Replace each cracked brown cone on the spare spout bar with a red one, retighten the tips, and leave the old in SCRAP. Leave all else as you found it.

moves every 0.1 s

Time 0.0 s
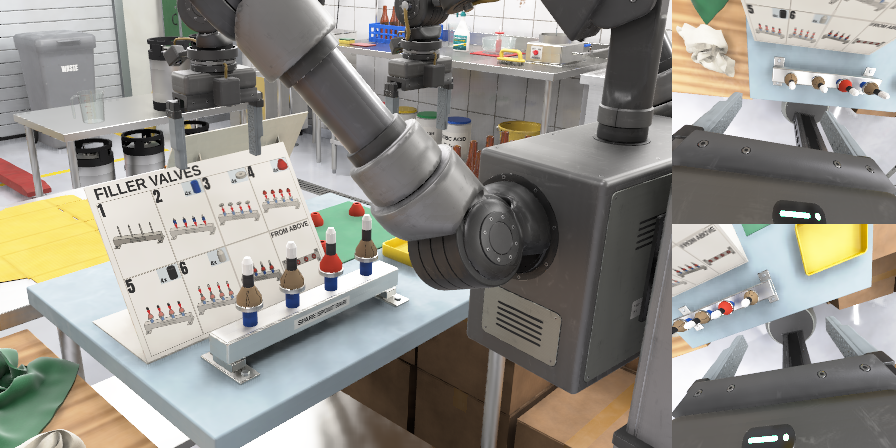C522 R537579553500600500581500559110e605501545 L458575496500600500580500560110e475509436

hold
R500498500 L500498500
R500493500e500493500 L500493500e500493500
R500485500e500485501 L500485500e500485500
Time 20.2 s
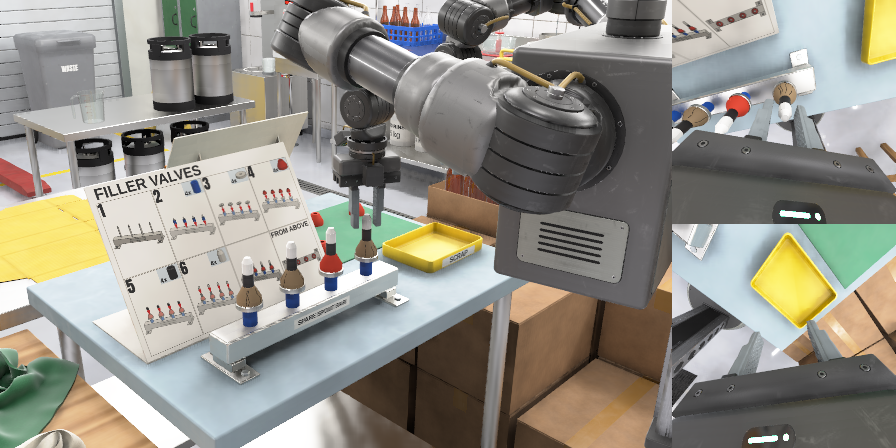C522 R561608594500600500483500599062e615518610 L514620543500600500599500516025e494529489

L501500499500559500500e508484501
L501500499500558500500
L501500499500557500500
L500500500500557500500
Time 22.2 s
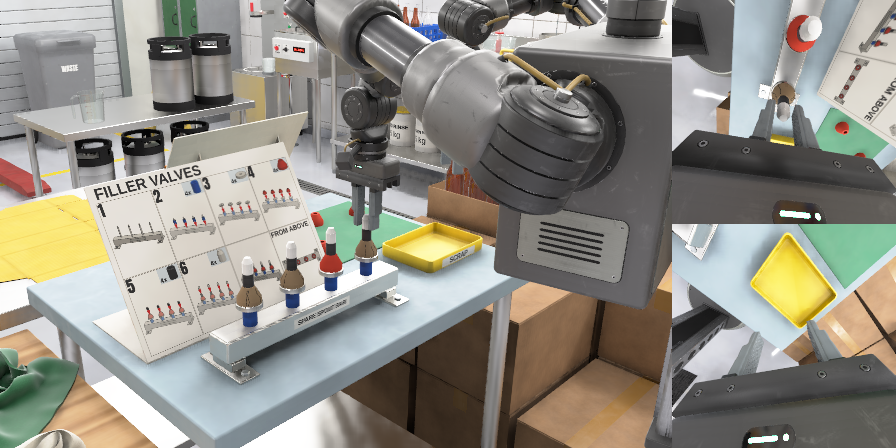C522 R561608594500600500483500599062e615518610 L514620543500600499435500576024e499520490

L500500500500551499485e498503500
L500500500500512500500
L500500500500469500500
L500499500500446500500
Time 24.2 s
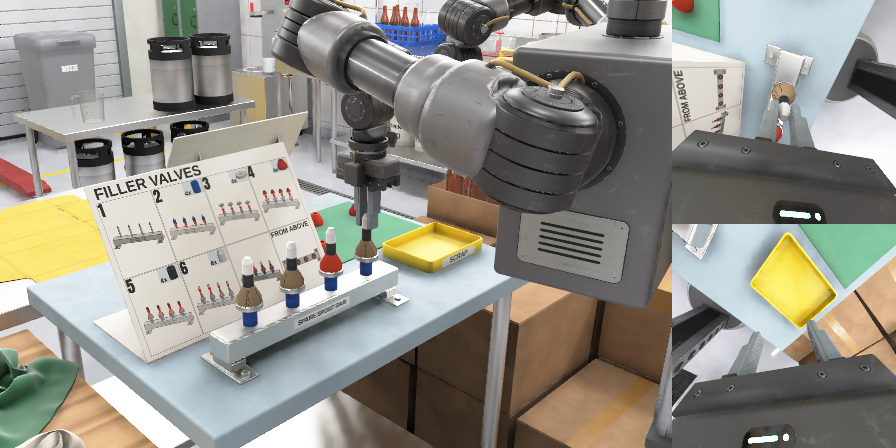C522 R561608594500600500483500599062e615518610 L515620543500600500578500438016e493530490

L499499499500442500500e500499500
L499499499500442500500e501499501
L499499499500442500500e500502501
L499499499500442501500e501501501
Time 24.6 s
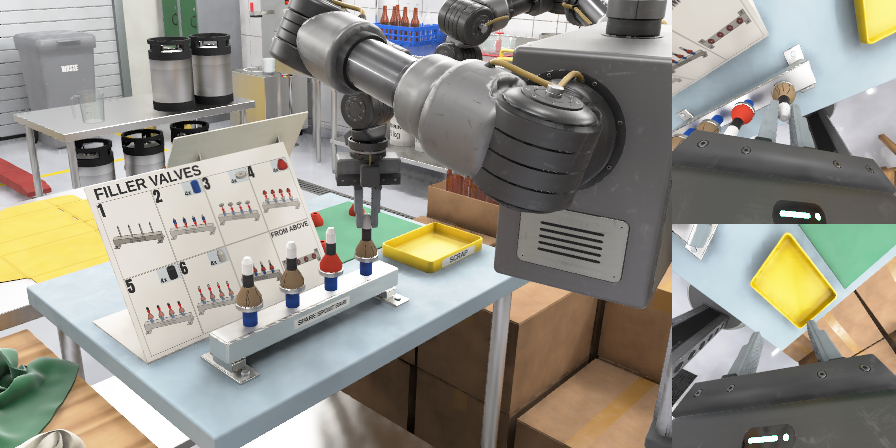C522 R561608594500600500483500599062e615518610 L515620543500600500599500516016e493530489

L499499499500446500500
L499499499500465500500
L500499499500486500500
hold
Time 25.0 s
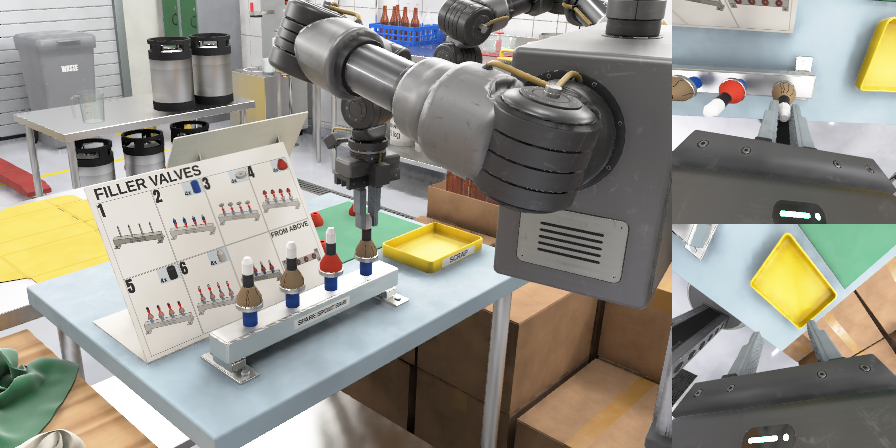C522 R561608594500600500483500599062e615518610 L515620543500600500583500555016e492533489

hold
L500500499500523500514e504491501
L500500499500547500509
L500500499500558500500
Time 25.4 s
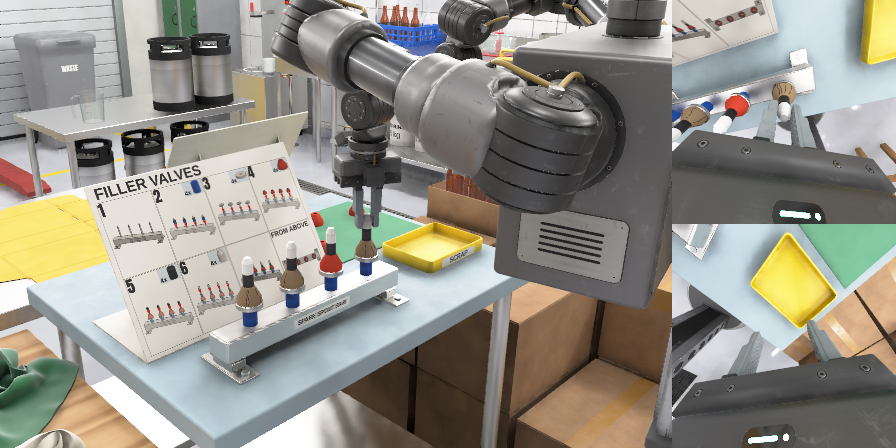C522 R561608594500600500483500599062e615518610 L515620543500600500599500517025e493530489

L499500500500559500500
L499500500500558500500e509482501
L500499500500558500500
L501499499500558500500
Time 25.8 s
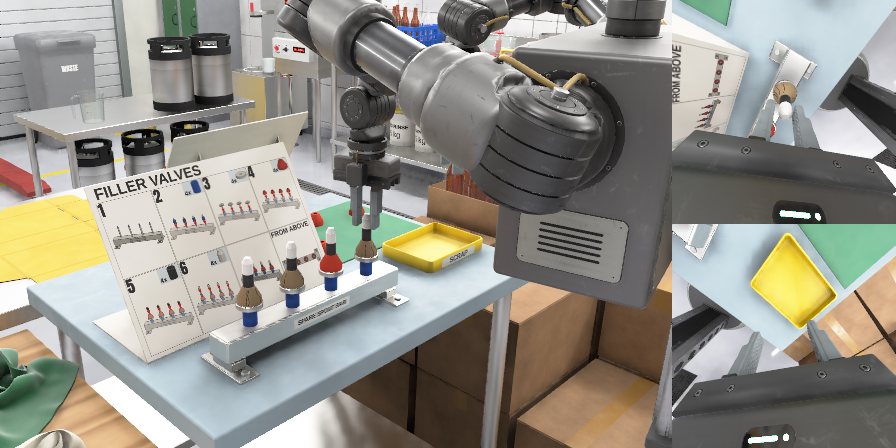C522 R560608594500600500483500599062e615518610 L514620543500600500578500438025e497523490

L501500500500558500500
L500500500500558500500e505494501
L499500500500558500500e501498500
L500500500500558500500e498503500
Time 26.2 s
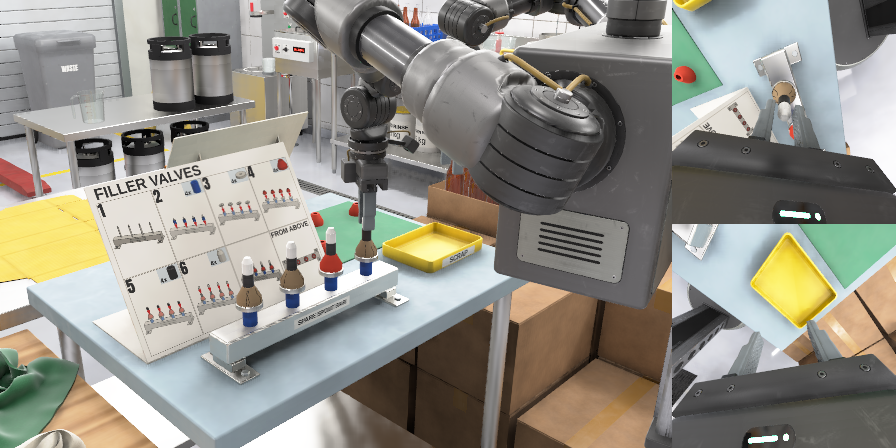C522 R561608594500600500483500599062e615518610 L514620543500600500507500400025e499520490

L500500499500559500500
L500500499500558500500e500500500
L500499500500558500500e499501500
L500500500500558500500e499502500
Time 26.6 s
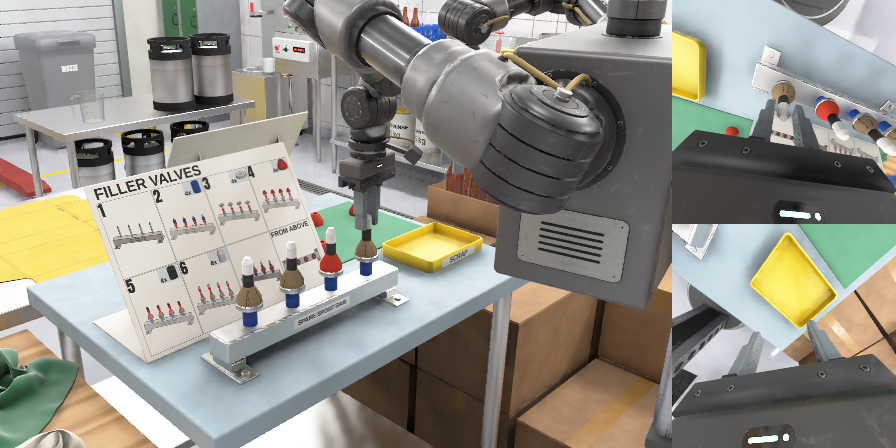C522 R561608594500600500483500599062e615518610 L515620543500600500438500421025e498521490

L500500500500558500500e500500500
L500500500500557500500e500500500
L500500500500558500500e500500500
L500500500500558500500e500500500
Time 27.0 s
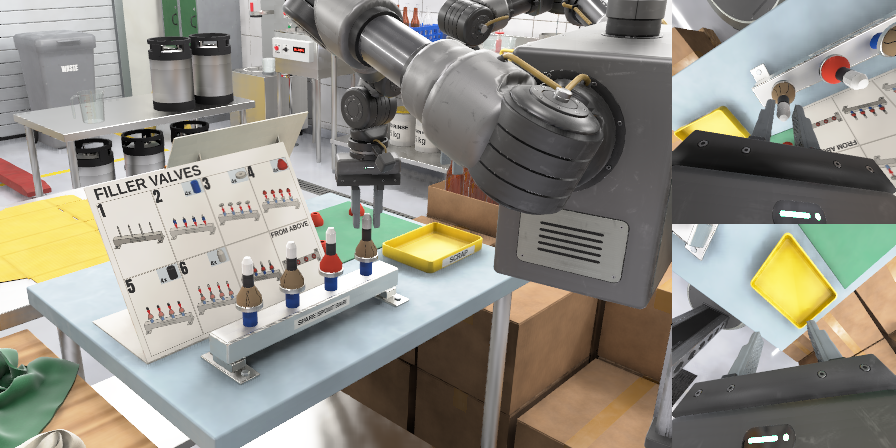C522 R561608594500600500483500599062e615518610 L514620543500600500400500504025e499521490

L500500499500558500500e500500500
L500500500500558499500e500499500
L500500500500558499500e500500500
L500499500500558500500e499502500
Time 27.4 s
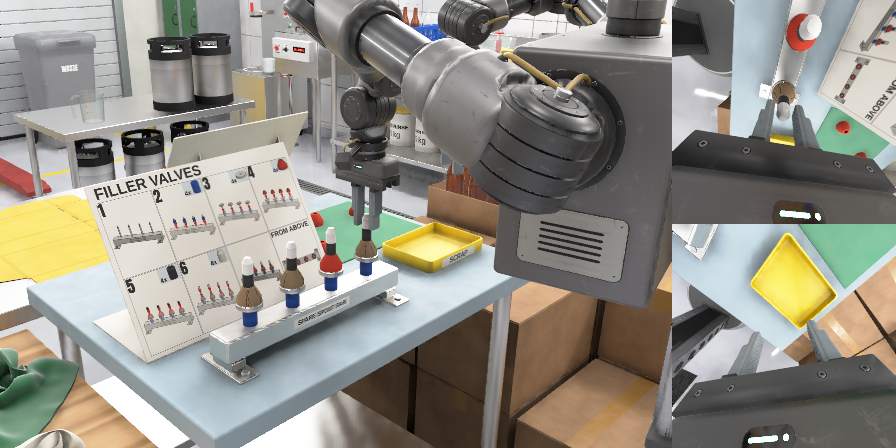C522 R561608594500600500483500599062e615518610 L515620543500600500436500577025e499520490

L500500499500550500485
L500500500500512500500
L500500500500469500500
L500500500500446500500
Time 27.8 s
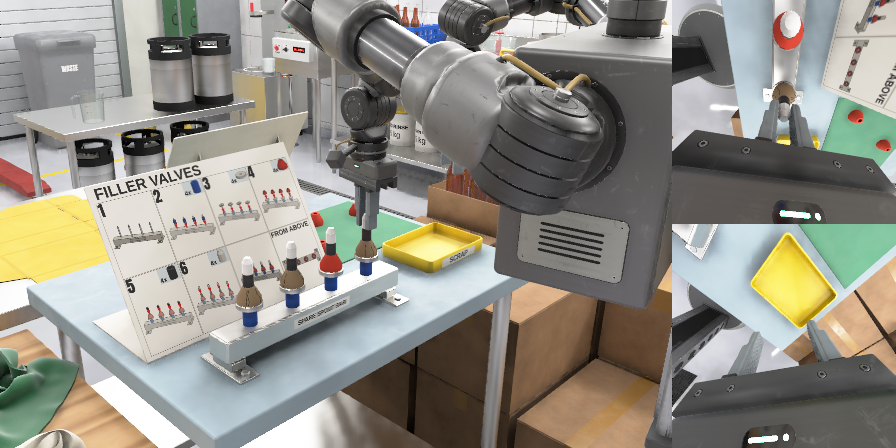C522 R561608594500600500483500599062e615518610 L515620543500600500436500577016e498522490

L500500500500441500500
L500499500500441500494
L500500500500441500500
L500500500500442500500
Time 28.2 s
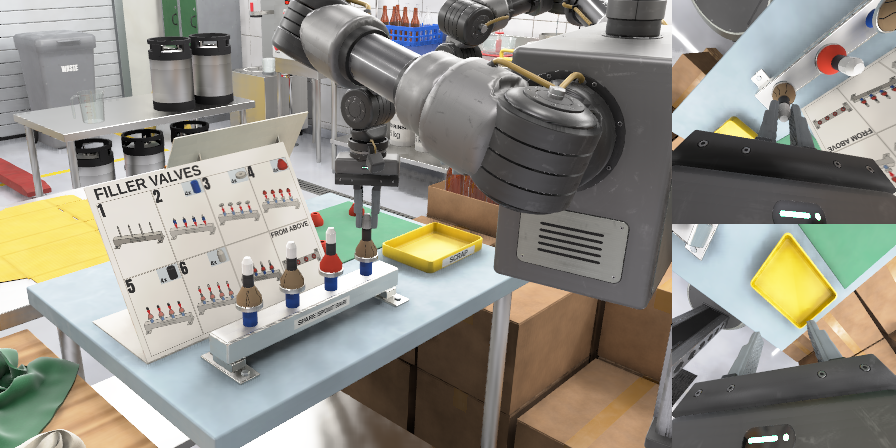C522 R561608594500600500483500599062e615518610 L515620543500600500400500503016e494528490

L499500500500442500500e497507500
L499500500500442500500e499502500
L499500500500441501500e500500500
L499500500500442501500e501498500
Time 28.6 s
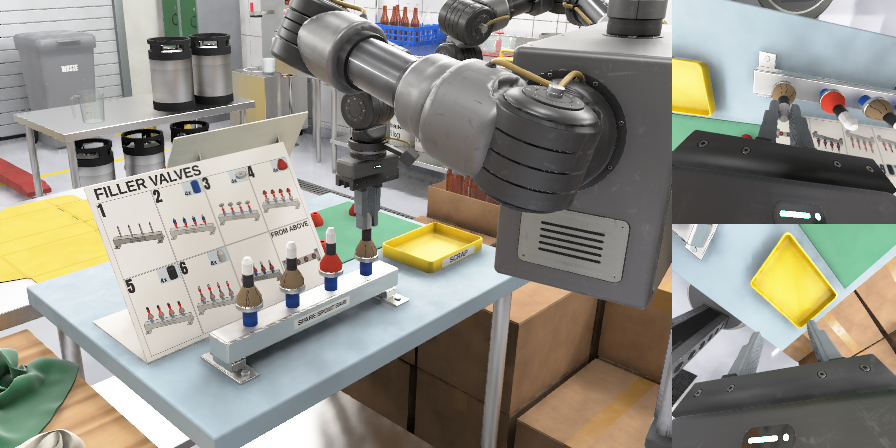C522 R561608594500600500483500599062e615518610 L515620543500600500431500428016e493530489

L499500500500442501500e500501500
L499500500500442501500e501499500
L499500500500442500500e501500501
L499500500500442500500e501497500
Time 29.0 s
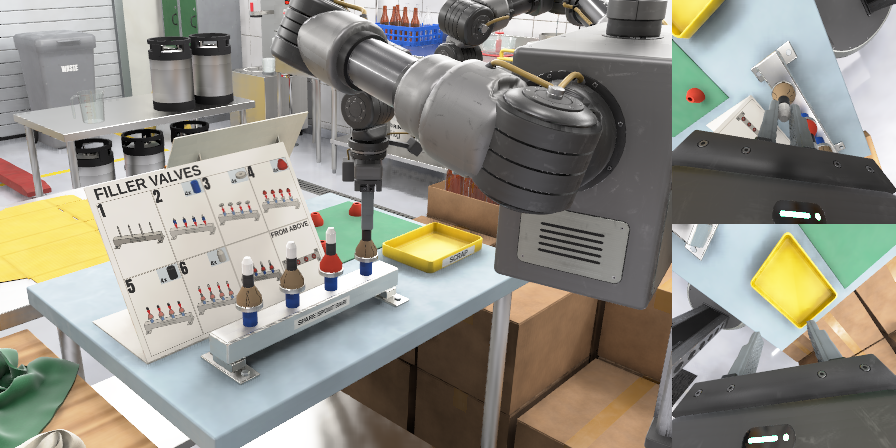C522 R561608594500600500483500599062e615518610 L515620543500600500507500400016e493530489

L499500500500441500500e501497500
L499500500500442501500
L499500500500442501500e501501501
L499500499500442500500e500499500
